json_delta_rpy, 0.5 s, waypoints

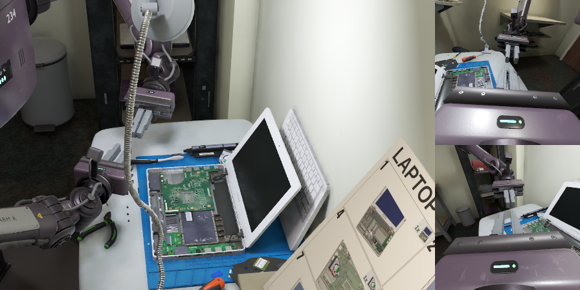R 339 37 170, 4 100 -5, 100 -4 0, 14. L 351 108 175, -1 -98 -22, -100 0 3, 4. Base. Camera 718 -893 916, -14 79 -59, 98 21 4

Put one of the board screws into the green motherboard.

{"right": {"position": {"x": 0.6, "y": 5.7, "z": -42.7}, "rotation": {"roll": -32.5, "pitch": 1.7, "yaw": -1.0}}, "left": {"position": {"x": 36.6, "y": 31.6, "z": -40.8}, "rotation": {"roll": 31.0, "pitch": 3.2, "yaw": 7.6}, "grip": 0.04}, "base": {"forward": 0.1, "left": 0.1, "turn_left": 0.0}}
